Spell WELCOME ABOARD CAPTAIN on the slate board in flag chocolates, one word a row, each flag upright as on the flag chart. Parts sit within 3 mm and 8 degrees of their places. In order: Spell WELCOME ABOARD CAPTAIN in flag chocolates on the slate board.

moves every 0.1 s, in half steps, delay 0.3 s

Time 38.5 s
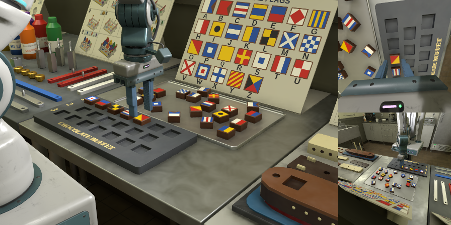C524 R481593467500600500431500428038e468464416

R502502628500502500500e498558573
R500502627500502500500
R500506627
R499510614
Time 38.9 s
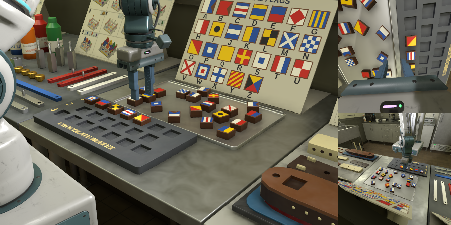C524 R481591487500600500430500428038e469471426

R501516596501502498500
R499516564
R500516533
R501512508
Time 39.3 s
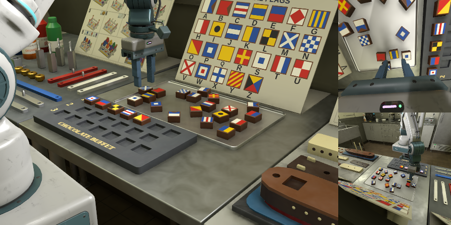C524 R481592512500600499430499429038e468486440

R502508501
hold
hold
hold
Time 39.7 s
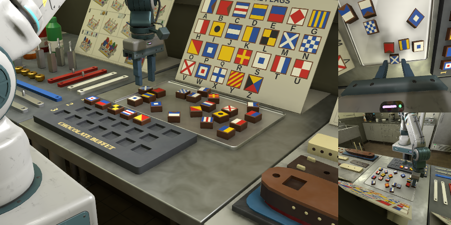C524 R482595521500600499429500430038e467493446

hold
R498512499
R498524499
R498530499
R500522500
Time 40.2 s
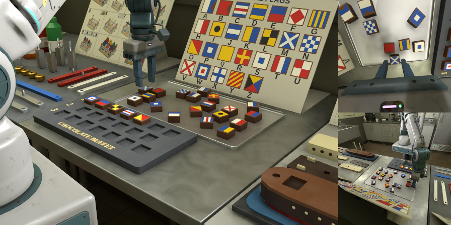C524 R482596521500600500429500429038e467493446

R500512500
hold
hold
R500500500500500500462
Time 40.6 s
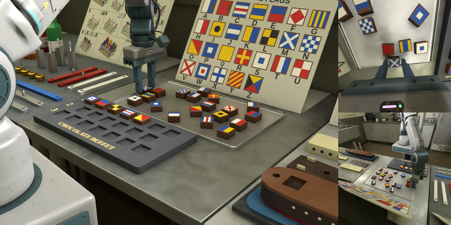C524 R481601521500600500429500429038e468496448

hold
hold
hold
hold
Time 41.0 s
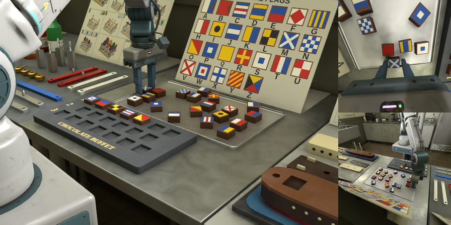C524 R481601521500600500429500429029e468496448

hold
R500486500
R501470498
R501454496502502501500
R502448491502508501500
R505454466500524500500
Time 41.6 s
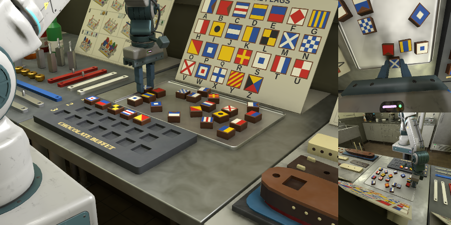C524 R481600521500600500429500429029e468496448

R509466437500542500500
R514482408499562502500
R517490390499576502500
R516498382499582502500
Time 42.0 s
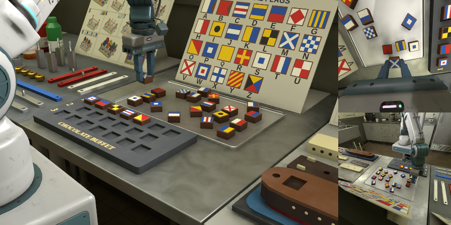C524 R482591517500600500422500438029e467489444

R517498380500582500500
R517498380500582500500
R517500380499582502500
R517502380499582502500
